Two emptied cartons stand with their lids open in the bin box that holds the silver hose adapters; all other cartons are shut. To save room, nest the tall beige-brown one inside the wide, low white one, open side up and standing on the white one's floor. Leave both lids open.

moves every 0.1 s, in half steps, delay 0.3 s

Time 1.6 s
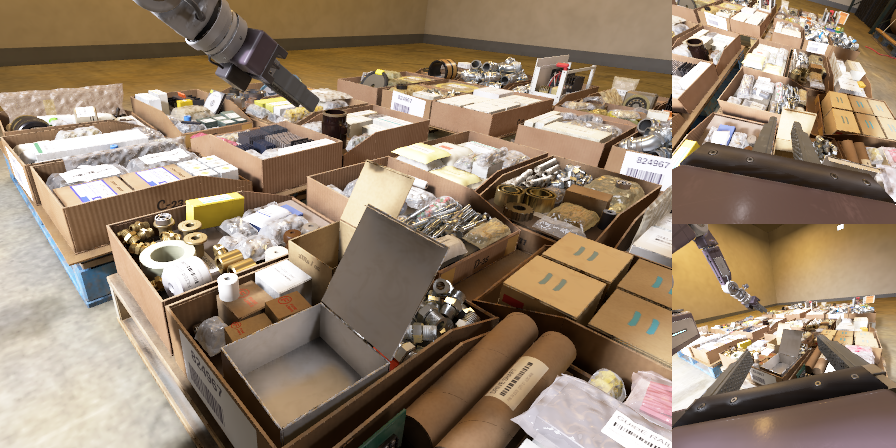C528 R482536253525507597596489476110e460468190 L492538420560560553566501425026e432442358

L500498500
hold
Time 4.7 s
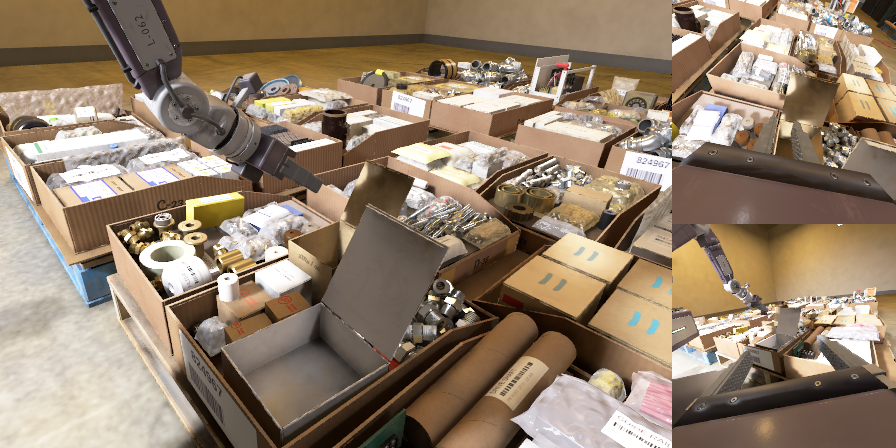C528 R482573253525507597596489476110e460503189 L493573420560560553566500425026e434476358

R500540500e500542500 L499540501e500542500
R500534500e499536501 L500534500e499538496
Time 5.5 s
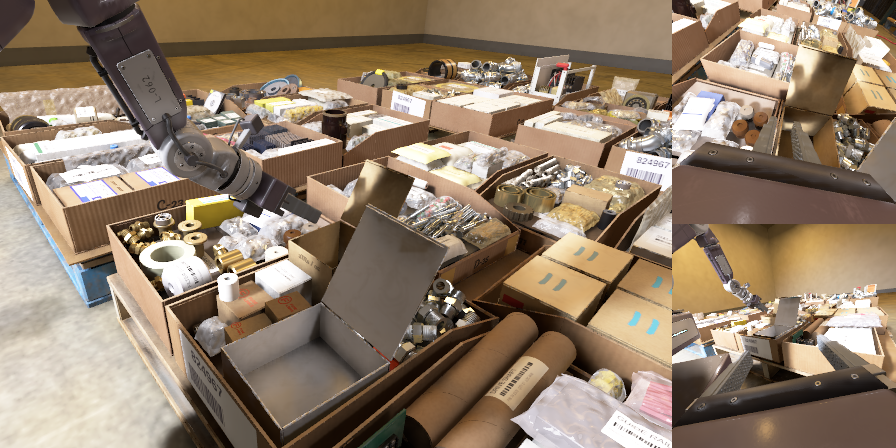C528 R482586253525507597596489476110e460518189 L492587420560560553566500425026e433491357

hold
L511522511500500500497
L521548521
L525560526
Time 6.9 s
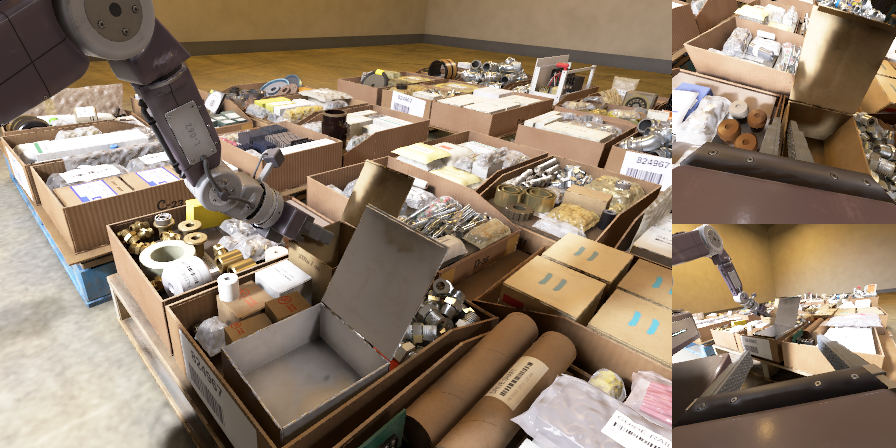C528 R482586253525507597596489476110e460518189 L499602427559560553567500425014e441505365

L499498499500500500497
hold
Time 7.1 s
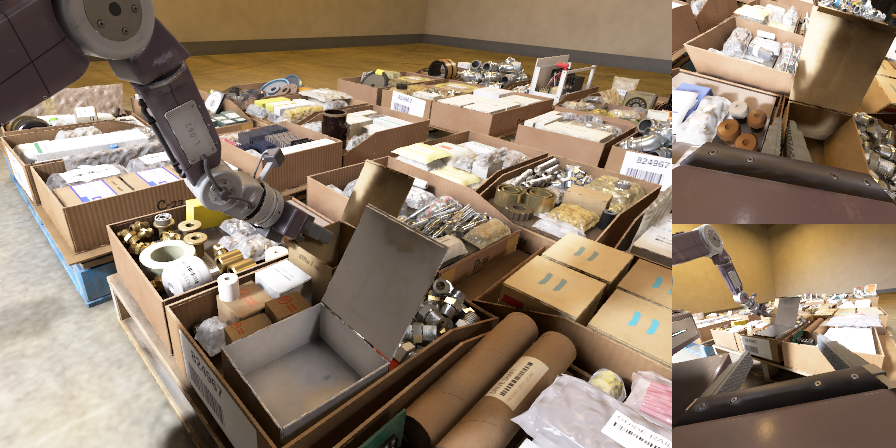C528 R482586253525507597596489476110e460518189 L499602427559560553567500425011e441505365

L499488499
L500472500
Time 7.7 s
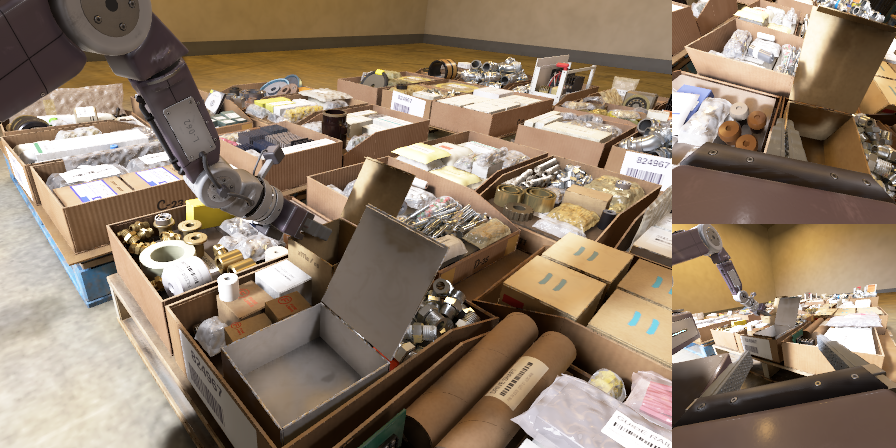C528 R482586253525507597596489476110e460518189 L499599427559560553567500425002e440503364

L499422499
L499436499
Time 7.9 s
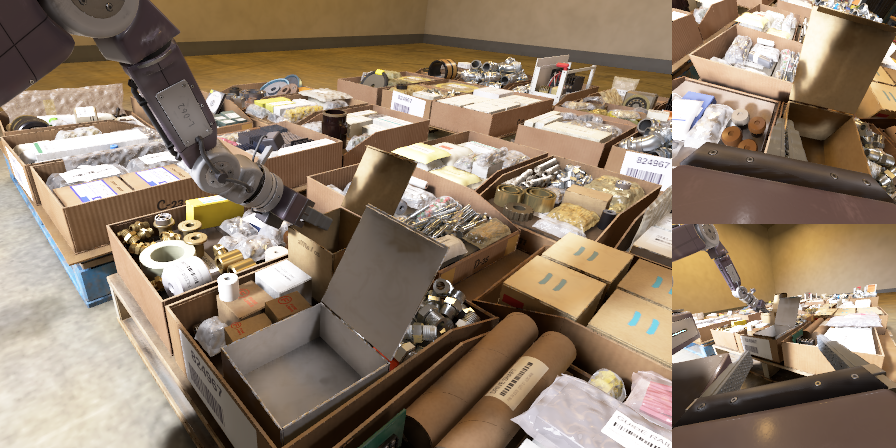C528 R482586253525507597596489476110e460518189 L499593427559560553567500425002e438499362

L499458501
L499480501
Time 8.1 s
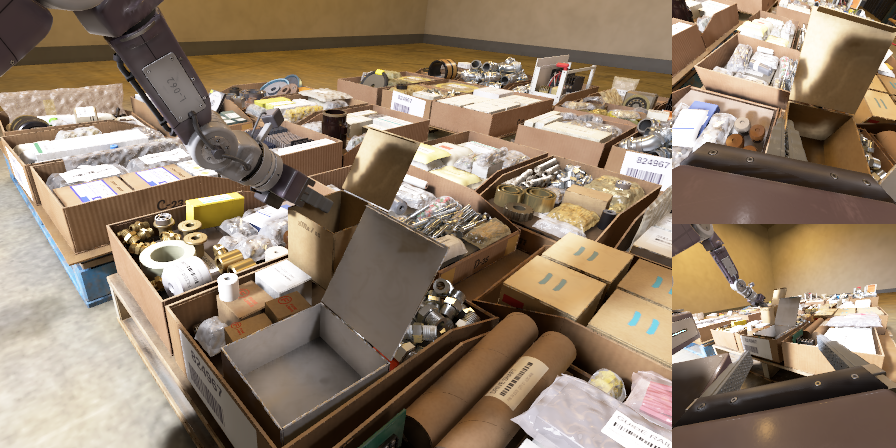C528 R482586253525507597596489476110e460518189 L499584427559560553567500425002e436493358

L500494500
hold
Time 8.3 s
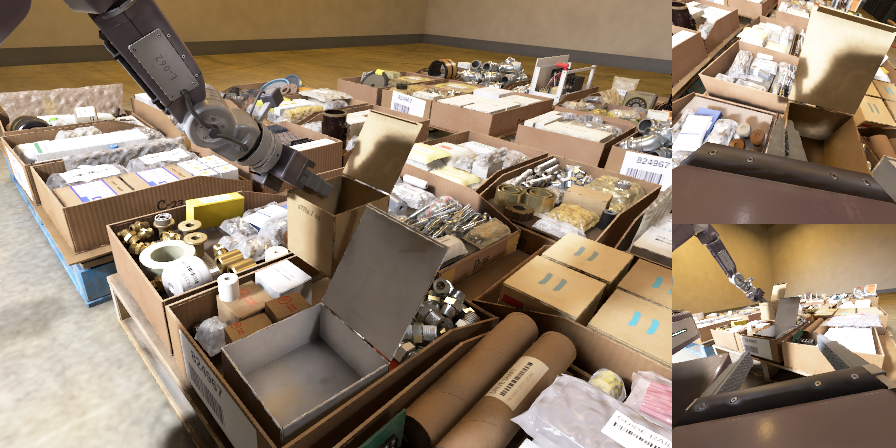C528 R482586253525507597596489476110e460518189 L499577427559560553567500425002e433489355

hold
hold
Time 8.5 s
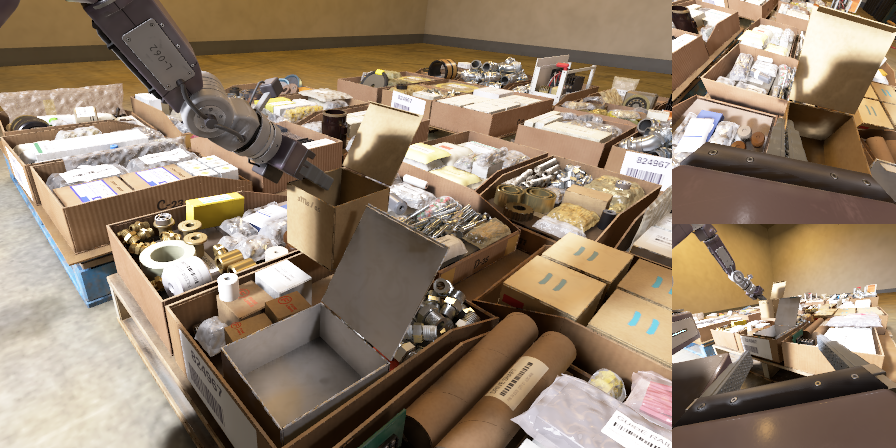C528 R482586253525507597596489476110e460518189 L499575427559560553567500426002e433488354

hold
hold
L501498499
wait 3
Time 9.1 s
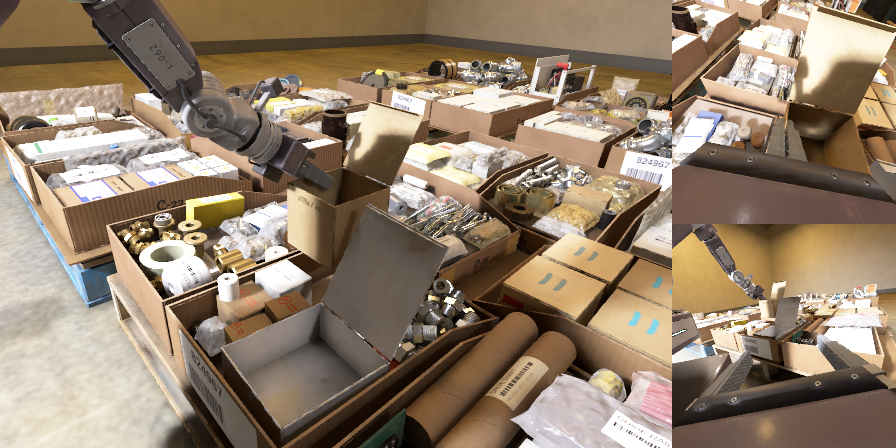C528 R482586253525507597596489476110e460518189 L499574427559560553567500425002e433488354

L477488489500508500500
L455480477500518497500
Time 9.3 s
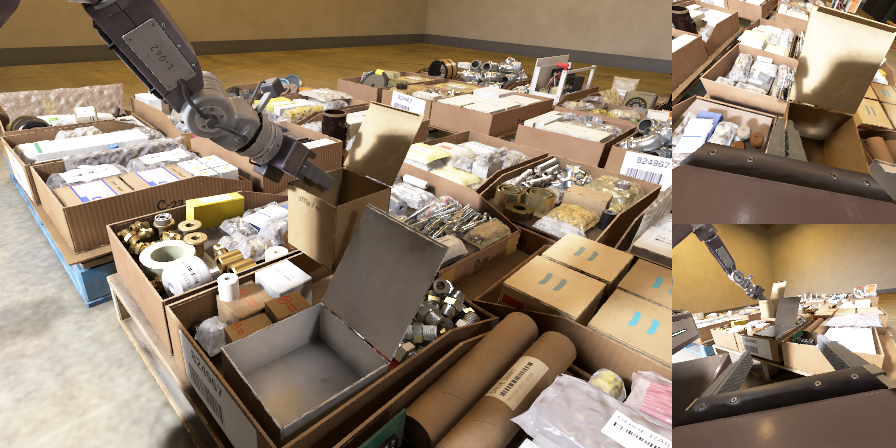C528 R482586253525507597596489476110e460518189 L499575427559560553567500425002e433488354

L434482470500528497500
L425490470499534499500
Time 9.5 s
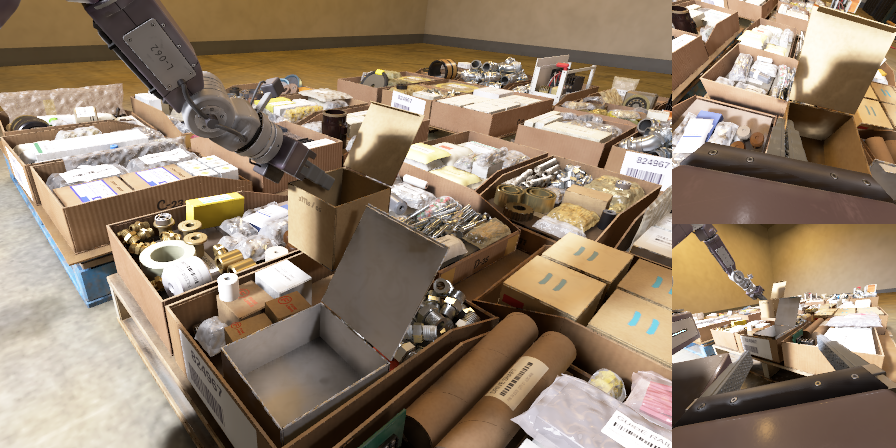C528 R482586253525507597596489476110e460518189 L499574427560560553566500425002e433488354

L434494467500538500500
L448496465500538500500
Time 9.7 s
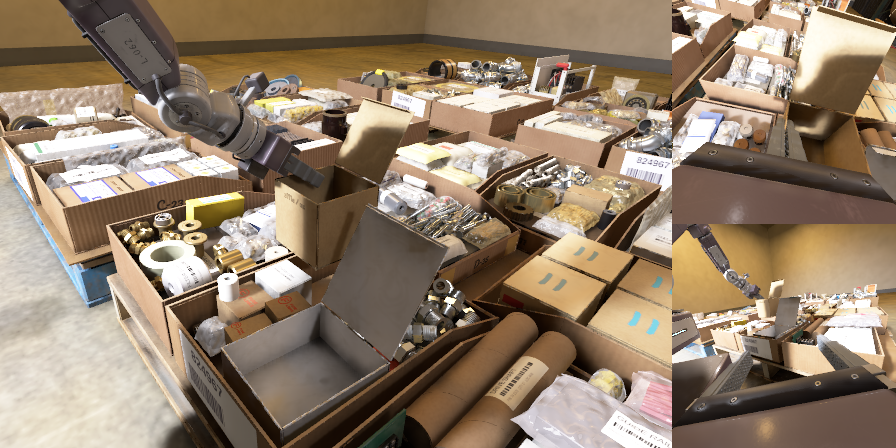C528 R482586253525507597596489476110e460518189 L493572424564559548560500420002e429486353

L465496462499538499500
L479496459497540500500
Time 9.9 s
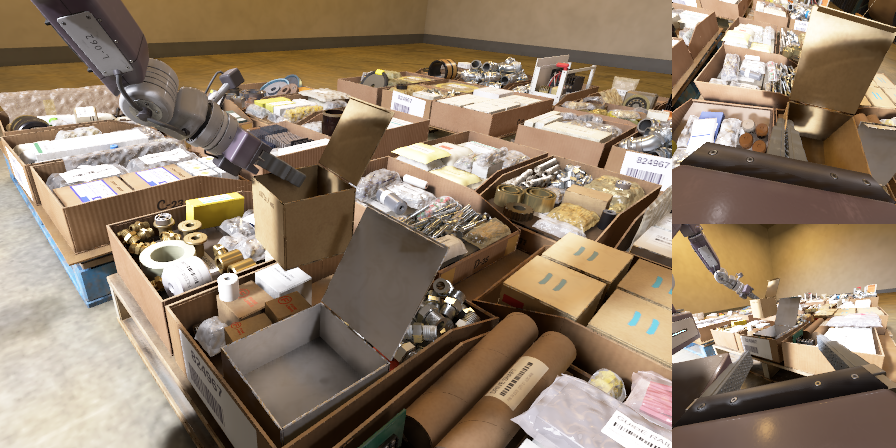C528 R482586253525507597596489476110e460518189 L486571421570559540549500413002e423484354

L493494453499540501500
L502492448500540500500
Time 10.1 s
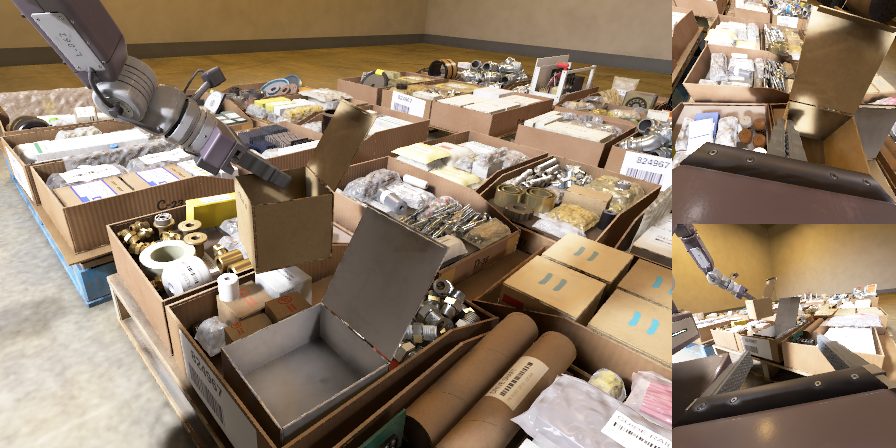C528 R482586253525507597596489476110e460518189 L481571417575559530537500407002e418484355

L513490442499538499500
L521488436499538499500
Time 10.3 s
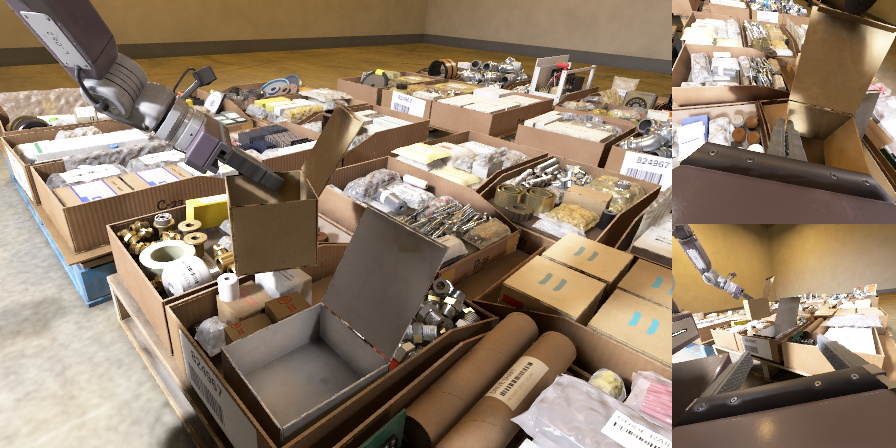C528 R482586253525507597596489476110e460518189 L479571413578559519523500403002e416484357

L531486432500540500500
L537488429500540500500
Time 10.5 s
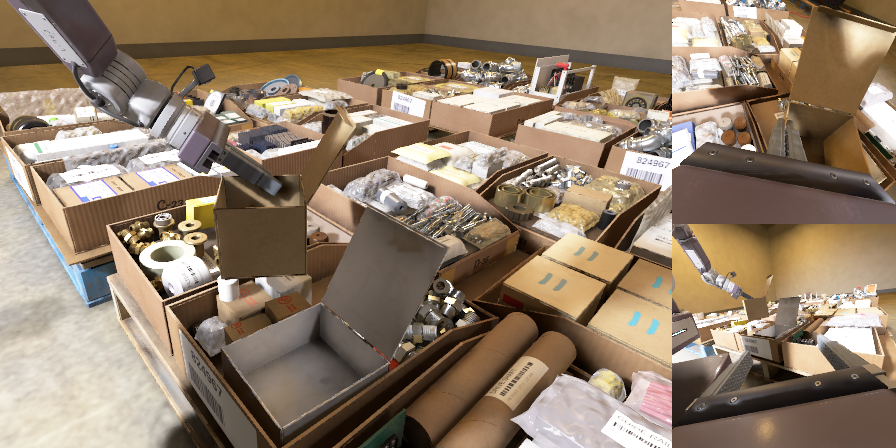C528 R482586253525507597596489476110e460518189 L480570407580559508510500400002e415485357

L541490428500538500500
L543492427499538499500
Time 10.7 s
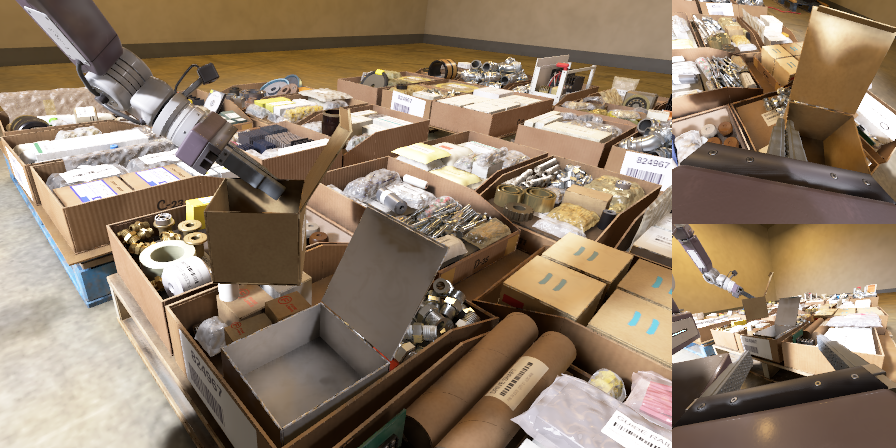C528 R482586253525507597596489476110e460518189 L483569400580559496496500400002e416485358

L543496427499538499500
L543502429500538500500
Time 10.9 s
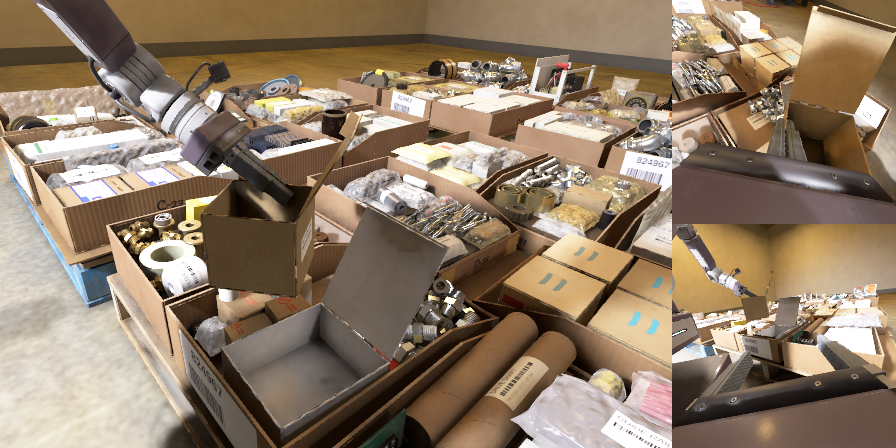C528 R482586253525507597596489476110e460518189 L487568393579560485481500402002e418485357

L541506431500538500500
L538512434499538499500
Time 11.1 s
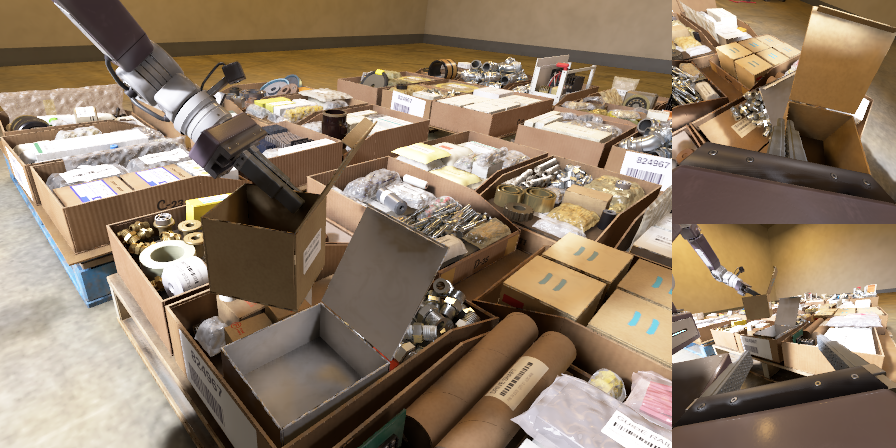C528 R482586253525507597596489476110e460518189 L491567385576559474468499405002e421486357

L535518439499538499500
L533524442499538499500
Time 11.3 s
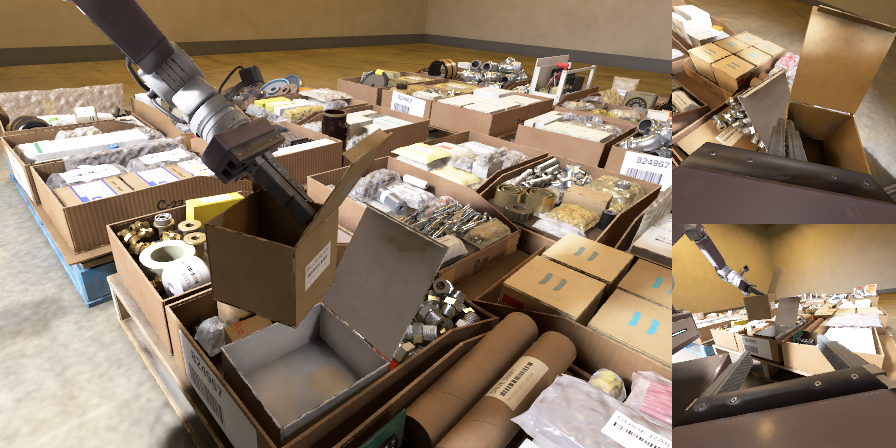C528 R482586253525507597596489476110e460518189 L496568378571560464455500411002e424487357

L530532445500538500500
L526544449501536499500
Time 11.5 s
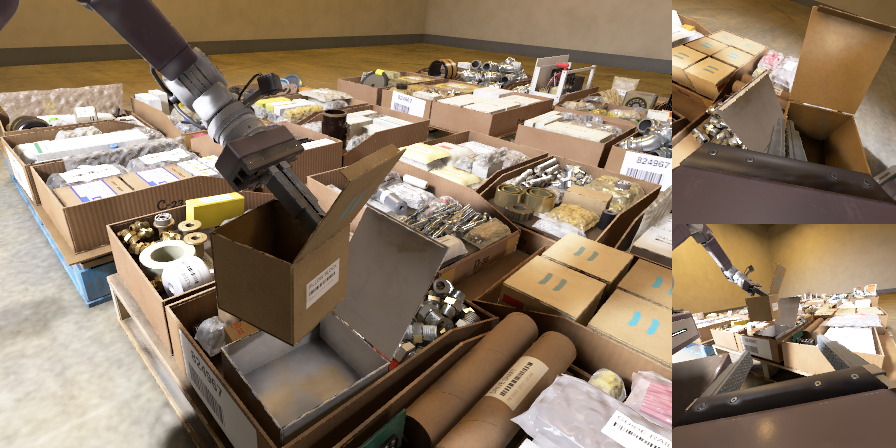C528 R482586253525507597596489476110e460518189 L500570371566560454443499418002e429490358

L517562463500524497500
L507578482499512499500
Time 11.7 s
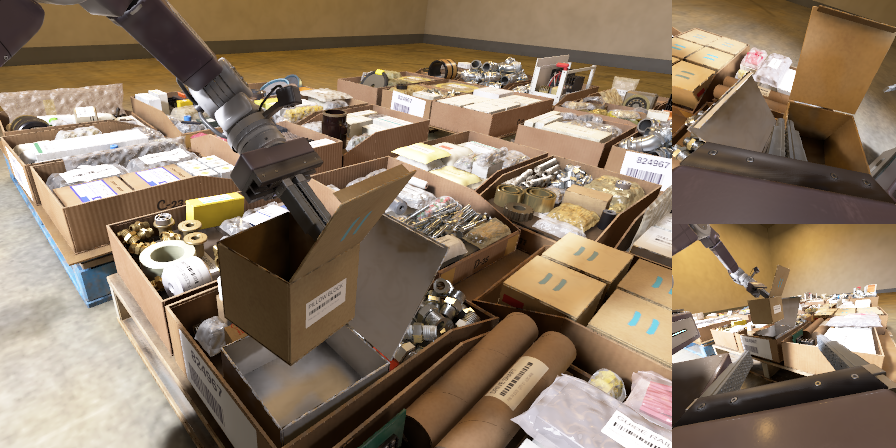C528 R482586253525507597596489476110e460518189 L504573365559559445432499427002e434493359

L503578494
L500570500
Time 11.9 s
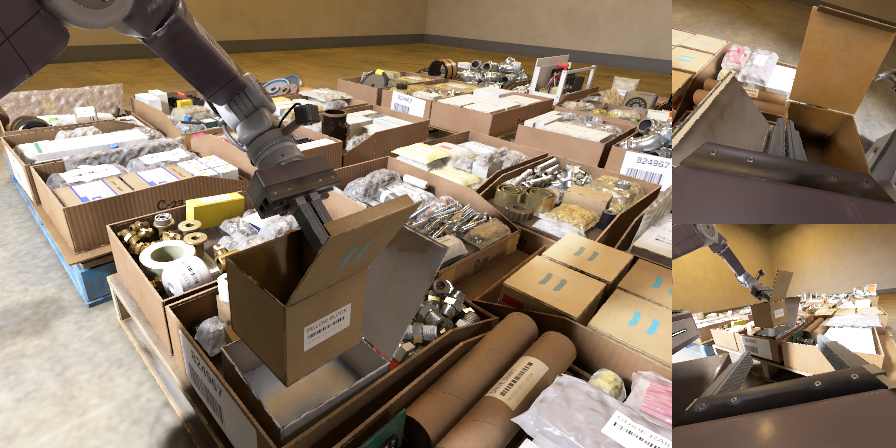C528 R482586253525507597596489476110e460518189 L506578360551560438423500436002e439498361

L499558499
L499546501
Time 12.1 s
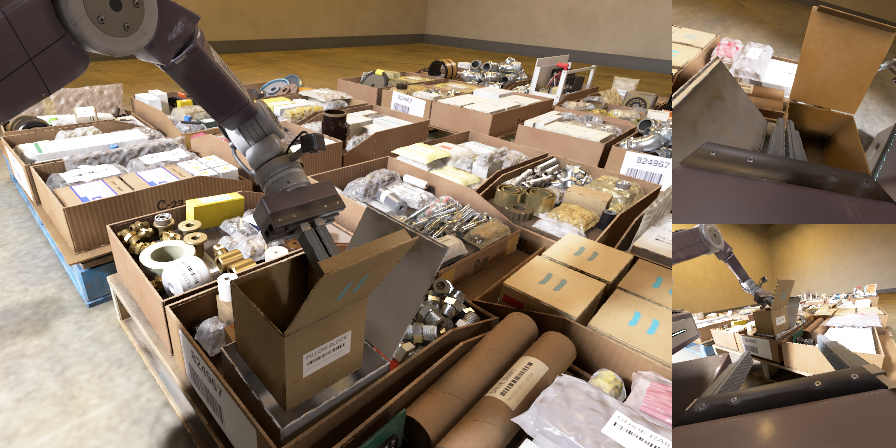C528 R482586253525507597596489476110e460518189 L507587358549559436421499438002e443504363

L499534501
L499524501
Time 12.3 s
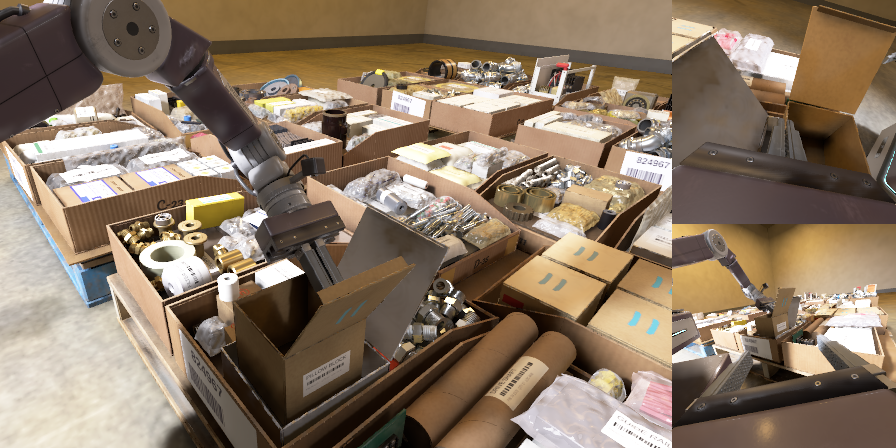C528 R482586253525507597596489476110e460518189 L507594358549559436421499439002e444509365

hold
hold
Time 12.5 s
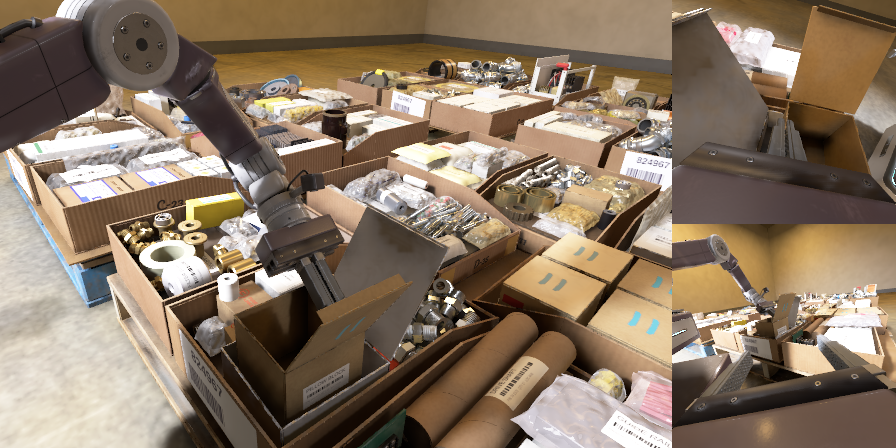C528 R482586253525507597596489476110e460518189 L507599358550559436421499438002e445512367

L500498500
hold
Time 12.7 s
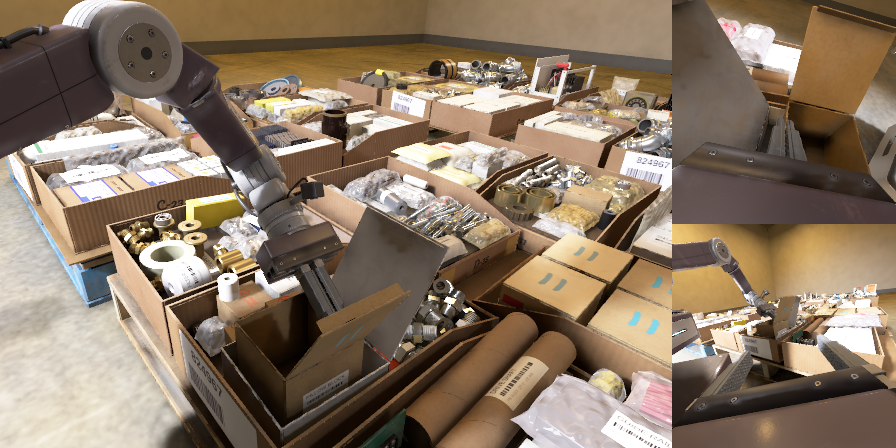C528 R482586253525507597596489476110e460518189 L507601358550559436421500438002e446514367

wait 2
L499498499499500499522
hold
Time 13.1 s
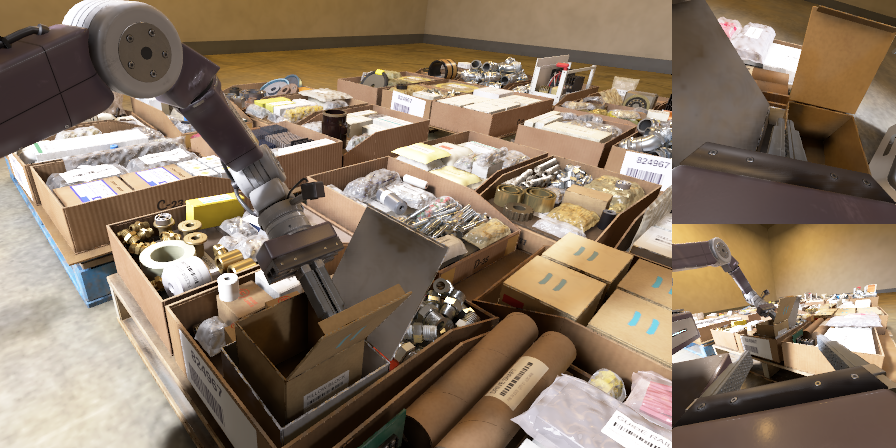C528 R482586253525507597596489476110e460518189 L507601358550559437421499438002e446514367

L499498499500500500500
hold
L500496500
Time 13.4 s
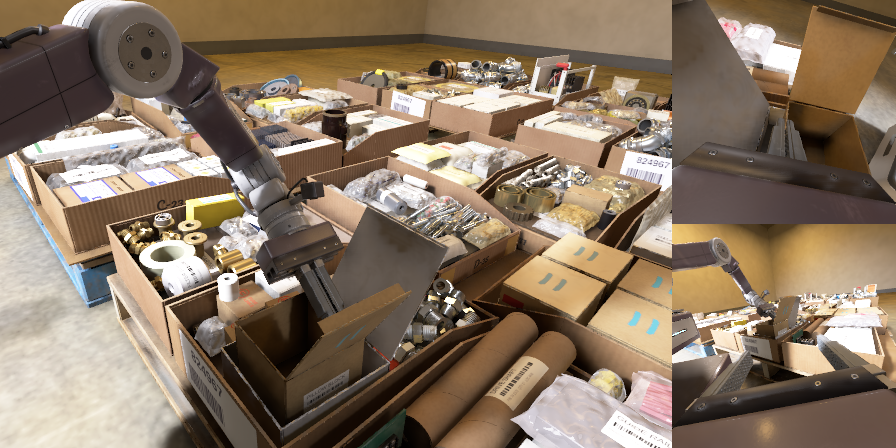C528 R482586253525507597596489476110e460518189 L507601358550559436421500438002e446514367

L497482503
L494460506500502500500
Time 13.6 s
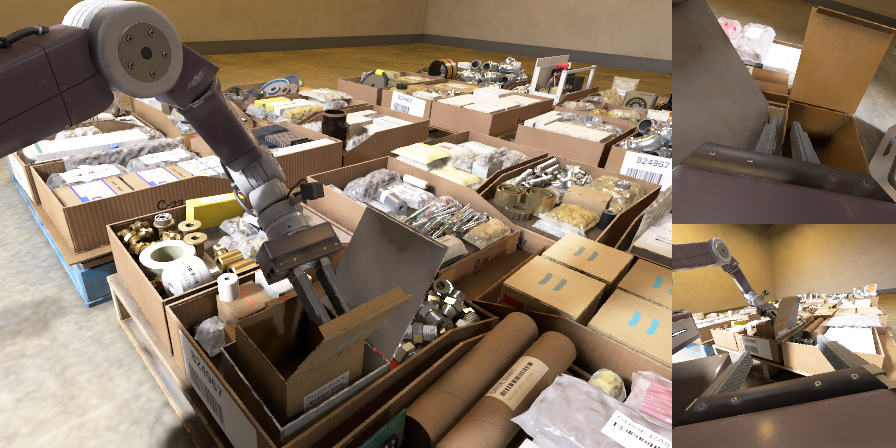C528 R482586253525507597596489476110e460518189 L507601358550559436422499438024e446514367

L489436514
L483422520
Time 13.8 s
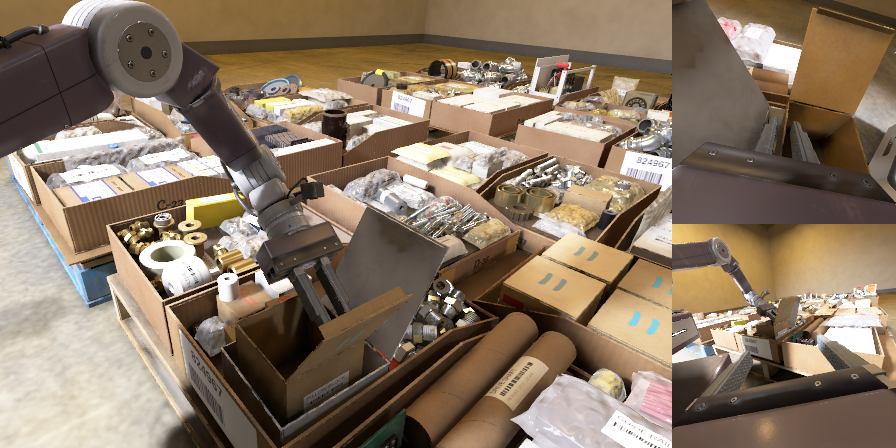C528 R482586253525507597596489476110e460518189 L507601358550559436421499438024e446514367

L477414528
L472414534500500500500
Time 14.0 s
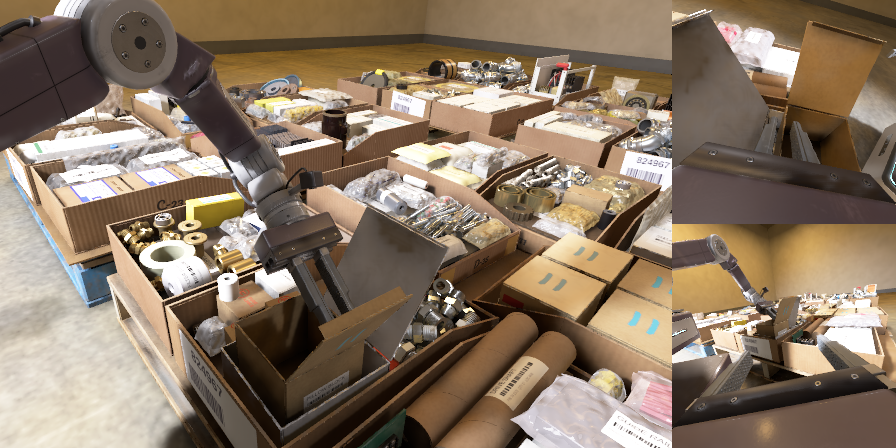C528 R482586253525507597596489476110e460518189 L506596359549559436421499439024e445512367

L467426541
L465438544
